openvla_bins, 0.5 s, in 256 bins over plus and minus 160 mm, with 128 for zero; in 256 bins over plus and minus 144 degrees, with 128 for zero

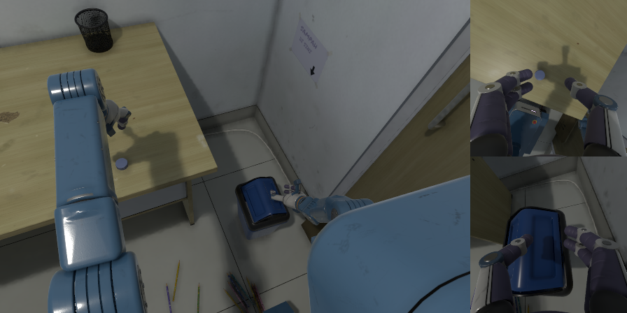R 184 141 1304, -40 -20 89, 91 -13 38, 49, tips 0 -33 145, 12 33 146, -12 32 146. L -290 -50 735, -17 22 96, 67 -69 27, 50, tips 0 34 146, 12 -33 146, -12 -33 146. Camera 1500, 9 -53 -85

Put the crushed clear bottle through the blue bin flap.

141 96 79 128 128 128 99 128 128 128 128 128 128 128 128 128 128 128 128 128 128 128 102 128 128 128 128 128 128 128 128 128
